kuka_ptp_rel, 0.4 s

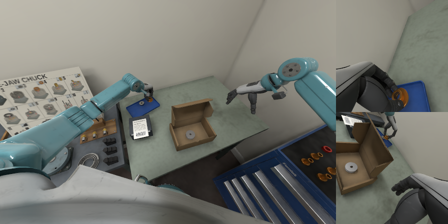R joints 68 40 -54 83 76 -81 -21, 542 -229 214, -12 -18 -98, 56 80 -21, 96, tips 15 -10 124, 21 104 125, 4 103 125. L joints 48 33 -43 73 37 -57 20, 613 269 83, 0 0 -100, -99 12 0, 17, tips 15 -28 124, 21 -61 126, 5 -58 123. Torso joints 367. Base. Head 14 52. Camera 122 18 616, 60 15 -79, 24 -97 0

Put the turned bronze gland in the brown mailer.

R: PTP_REL {A1 0.01, A2 -0.05, A3 -0.01, A4 -0.12, A5 0.01, A6 0.01, A7 -0.07}
R: GRIP(95.9)
L: PTP_REL {A1 -7.58, A2 5.10, A3 -1.25, A4 20.88, A5 -0.29, A6 -4.70, A7 2.17}
L: GRIP(1.6)
